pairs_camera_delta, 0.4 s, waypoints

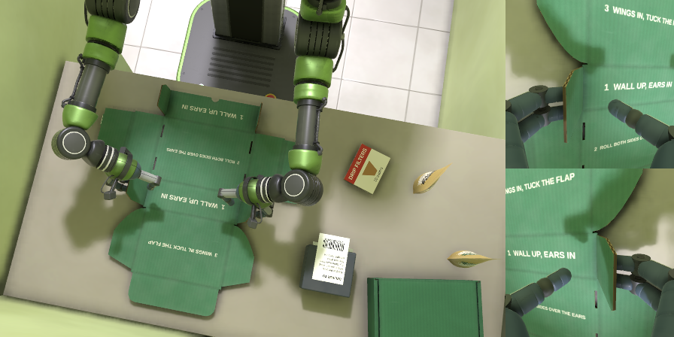R -283 49 1335, 24 45 86, -95 -6 30, 41, tips 0 -29 130, 12 29 131, -12 28 131. L -30 97 1326, -33 34 88, -93 -30 -23, 40, tips 0 29 129, 12 -29 131, -12 -28 130. Base. Camera 1383, 0 -18 -98

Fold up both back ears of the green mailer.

R: position x=+72 y=+13 z=+8 rotation rx=-8.6 ry=+12.7 rz=-6.8 grip=-1 thumb thumb_x=+0 thumb_y=+0 thumb_z=+0 index index_x=+0 index_y=-2 index_z=+0 middle middle_x=+0 middle_y=-1 middle_z=+0 | L: position x=-71 y=-15 z=+13 rotation rx=-2.6 ry=-15.1 rz=+7.2 grip=-1 thumb thumb_x=+0 thumb_y=+0 thumb_z=+1 index index_x=+0 index_y=+2 index_z=+0 middle middle_x=+0 middle_y=+0 middle_z=+0 | base forward=+0 left=+0 turn_left=+0.0
